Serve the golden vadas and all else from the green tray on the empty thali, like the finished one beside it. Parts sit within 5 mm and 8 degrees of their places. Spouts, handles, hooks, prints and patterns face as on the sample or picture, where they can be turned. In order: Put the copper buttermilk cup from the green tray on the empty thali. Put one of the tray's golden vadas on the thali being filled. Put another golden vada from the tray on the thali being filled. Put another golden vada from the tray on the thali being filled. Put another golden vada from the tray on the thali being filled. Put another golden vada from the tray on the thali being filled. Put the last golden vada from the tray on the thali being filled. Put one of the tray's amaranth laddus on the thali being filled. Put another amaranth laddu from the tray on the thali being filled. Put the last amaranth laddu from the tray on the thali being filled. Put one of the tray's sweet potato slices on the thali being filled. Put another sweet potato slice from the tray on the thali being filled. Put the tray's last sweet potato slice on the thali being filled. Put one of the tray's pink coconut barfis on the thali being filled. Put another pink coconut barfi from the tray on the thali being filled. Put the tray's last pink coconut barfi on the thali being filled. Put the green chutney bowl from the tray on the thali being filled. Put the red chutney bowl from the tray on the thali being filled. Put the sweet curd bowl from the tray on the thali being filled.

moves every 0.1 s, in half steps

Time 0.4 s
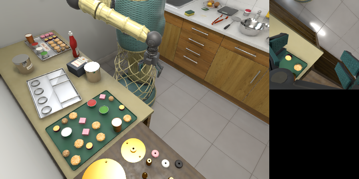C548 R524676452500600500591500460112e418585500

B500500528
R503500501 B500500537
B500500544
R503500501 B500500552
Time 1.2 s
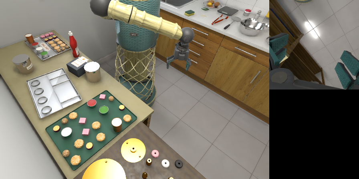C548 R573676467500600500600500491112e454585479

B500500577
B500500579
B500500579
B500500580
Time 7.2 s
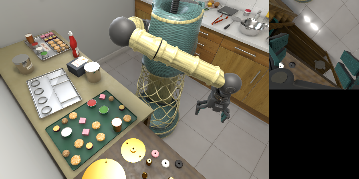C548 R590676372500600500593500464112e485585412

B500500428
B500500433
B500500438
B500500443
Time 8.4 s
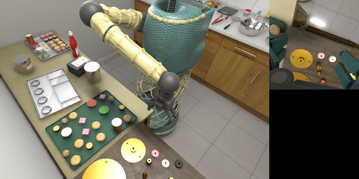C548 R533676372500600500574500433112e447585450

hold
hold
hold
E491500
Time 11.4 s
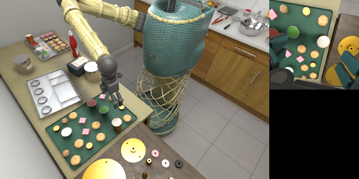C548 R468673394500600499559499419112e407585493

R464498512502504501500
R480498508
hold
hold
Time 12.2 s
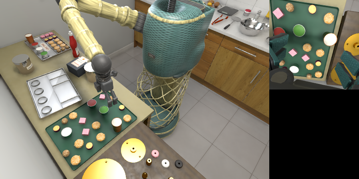C548 R463673396500600500558500418112e405585497

hold
hold
R515522482500500500465
R530546464
R541564451
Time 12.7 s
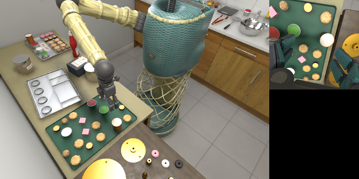C548 R466678392500600500558500418091e406588491

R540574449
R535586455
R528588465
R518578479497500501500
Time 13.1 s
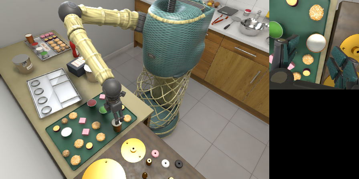C548 R474698382500600501558501418077e411597477

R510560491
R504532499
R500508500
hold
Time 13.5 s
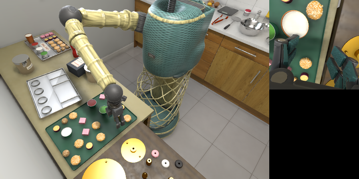C548 R475704381500600500558500418077e412601474

hold
R501498504
R501488522
R500480542
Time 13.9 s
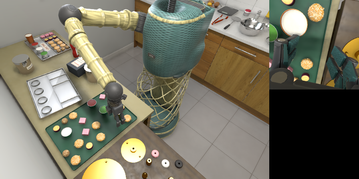C548 R475702384500600500558500418077e411600475

R499484555
R500498559
R500514553
R500522542
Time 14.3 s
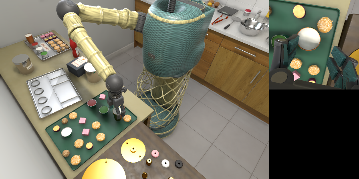C548 R474703396499600499558500418077e407597483

R499516525
hold
hold
hold
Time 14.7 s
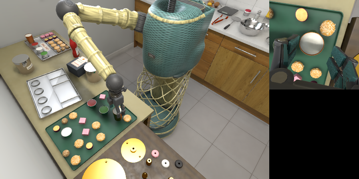C548 R474704398500600500558500418077e406597485

hold
hold
R503500499
hold
hold
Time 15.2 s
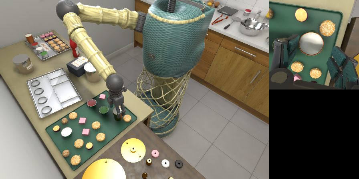C548 R475704398500600500558500418077e406597484

hold
R502504511
R501510520e497496508
R501524515e498504499
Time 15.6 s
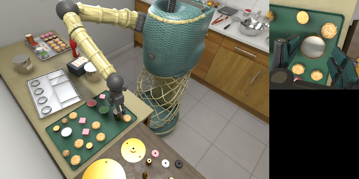C548 R475706401500600500558500418077e406597485

R501534504e499514491
R501532498
R501522498
hold
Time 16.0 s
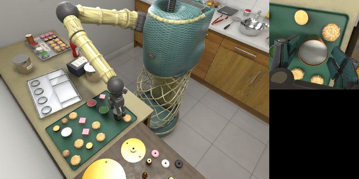C548 R475712401500600500558500418077e405600483

hold
R500500500500500500476
hold
hold
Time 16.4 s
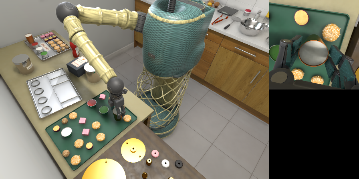C548 R475712401500600500558500418057e405600483

hold
hold
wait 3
R500480500
R497458501
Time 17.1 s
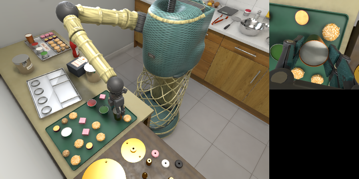C548 R475711401500600500558500418058e405599484

R479434510
R458420521
R433434531
R414458539
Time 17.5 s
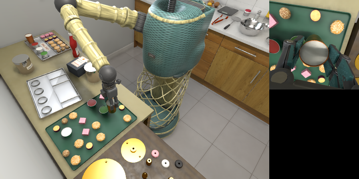C548 R463695406500600499558500418058e401592496

R406480542
R404490542
R404494542
R406496542
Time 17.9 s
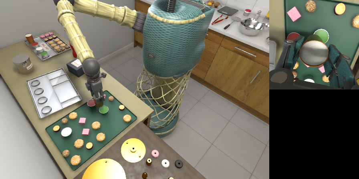C548 R445693414500600500558500418058e393594515

R403500545
R403500544
R403498544
R403498544
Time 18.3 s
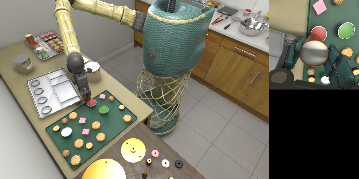C548 R420694425500600500558500418058e388597533

R406498542
R405498540
R405498540
R406498542
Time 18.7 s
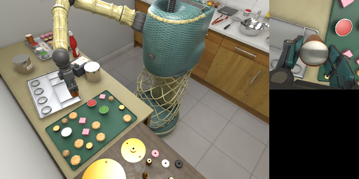C548 R398694434500600500558500418058e385601548

R405498544
R406498542
R404498542
R406500542
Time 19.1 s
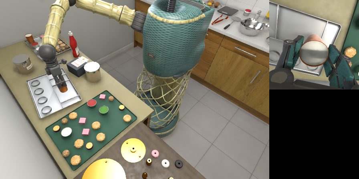C548 R377694444500600500558500418058e384605560

R406498542
R405498544
R406498542
R406498542e497522525
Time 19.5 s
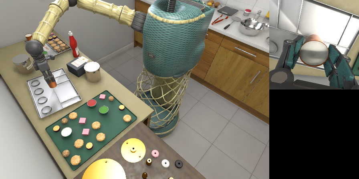C548 R358694453500600500558500418058e384609567

R405498540
R404498542
R406500542
R406502542
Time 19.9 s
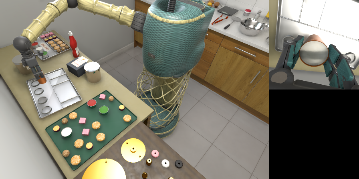C548 R334694463500600500558500418058e384613571

R407508541
R409516539
R421528535
R437536526
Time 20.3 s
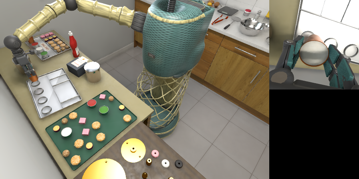C548 R315699472500600500558500418058e383617569

R463536514
R485530505
R498516499
hold
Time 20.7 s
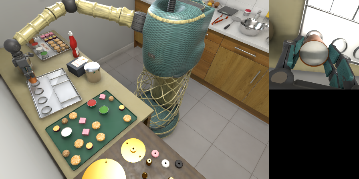C548 R311705473500600500558500418058e382620567

hold
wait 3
R503494499
hold
hold
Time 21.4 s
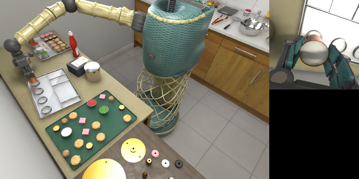C548 R311705473500600500558500418058e382620567

hold
R503516503
R502532505
R503532503
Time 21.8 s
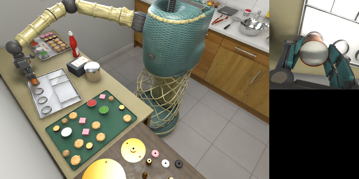C548 R311710474500600500558500418058e382621568

R502520501498500499511
R503508499
hold
hold
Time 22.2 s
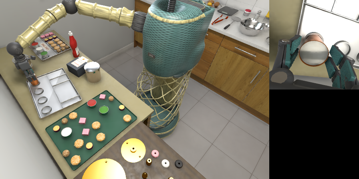C548 R312712474500600499558499418069e381622567

hold
hold
hold
R502468501
R508444496
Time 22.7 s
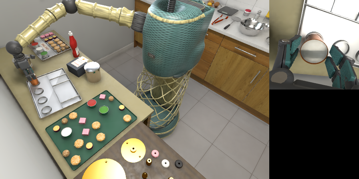C548 R311708474500600499558499418069e382622568

R536448477
R568472454
R583488443
R585496442
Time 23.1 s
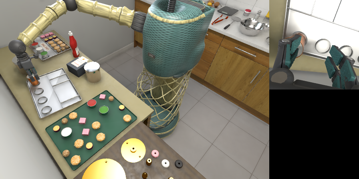C548 R326702464500600499558500418069e383617568

R587498442
R588498440
R588498440
R589498437
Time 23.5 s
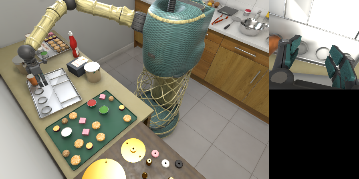C548 R345702451499600499558500418069e383614563

R588500438
R588500438
R588498440
R588498440
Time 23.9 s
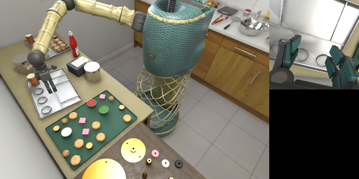C548 R365702438500600499558500418069e383610554

R588498440
R588498440
R588498440e505494440
R588500440500500500500
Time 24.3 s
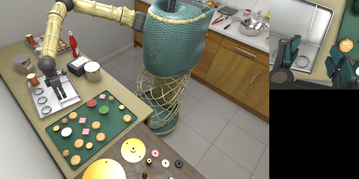C548 R384702425500600500558500418069e384607542

R588500440
R587500442
R588500440
R588498440
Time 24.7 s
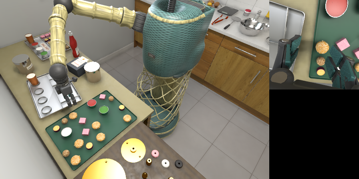C548 R403702412499600500557500418069e387604527

R588498438
R588500440
R588502440
R586506440
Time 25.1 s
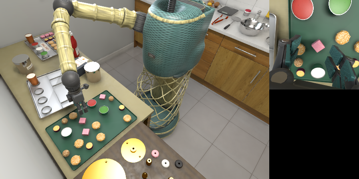C548 R422703399499600500558500418069e392602510

R585514442
R582524445
R570538453
R553546464
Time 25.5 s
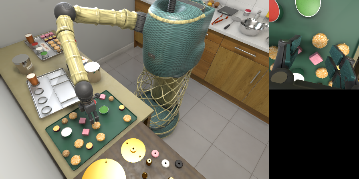C548 R439709387499600500558500418069e398604493

R531546479
R512536491
R503518499500500500500
hold
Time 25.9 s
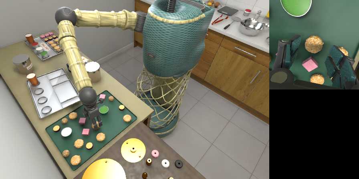C548 R442716385500600500558500418069e400608487

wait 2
R500500500
R498502499
R497502501
hold
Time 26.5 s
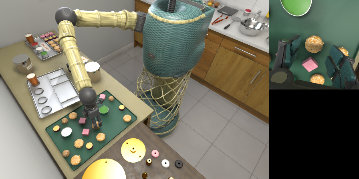C548 R441716385500600500558500418069e400608487

R499500502
hold
hold
R500528500
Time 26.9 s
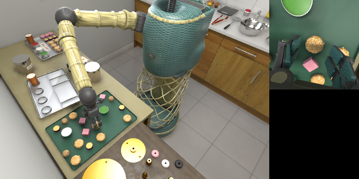C548 R441717386500600500558500418069e400608487

R501552498
R501548498
R503526499
R502508501
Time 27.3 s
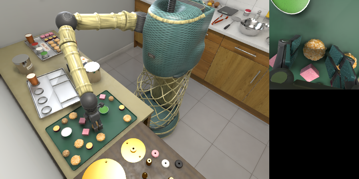C548 R441725386500600500558500418069e400613485

hold
hold
R500500500500500500477
hold
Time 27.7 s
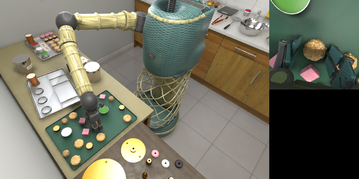C548 R441725386500600500558500418061e400614485

hold
hold
R500498500500500500497
hold
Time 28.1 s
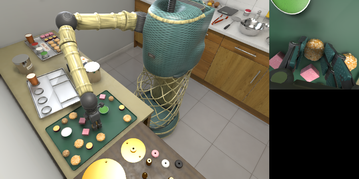C548 R441725386500600500558500418043e400613485

hold
hold
R500482500
R497460503
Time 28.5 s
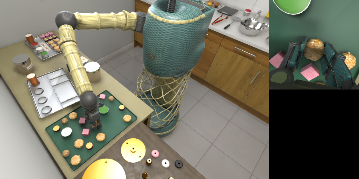C548 R441724386500600500558500418043e400613486

R474448525
R451450548
R431464562
R425482566
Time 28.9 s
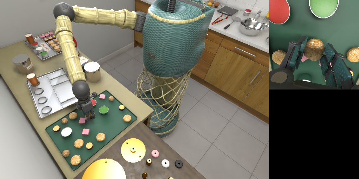C548 R429714396500600500557500418043e395607499

R425492566
R424496568
R423500570
R423500570
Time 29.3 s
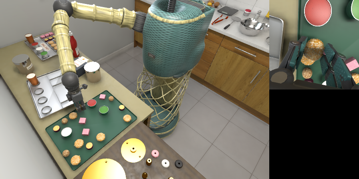C548 R412713412500600500558500418043e388607517

R421500571
R422500569
R423500570
R423500570
